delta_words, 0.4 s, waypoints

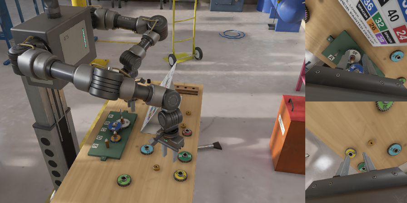R 50 856 839, 0 100 0, -77 0 64, 39. L -136 868 1218, 0 100 0, 42 0 -91, 39. Base. Camera 988, -1 56 83, 100 2 0

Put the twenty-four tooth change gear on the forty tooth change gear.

R right 5 down 5 near 11 tipaway 0 L right 34 down 2 away 28 tipaway 0 B500500500
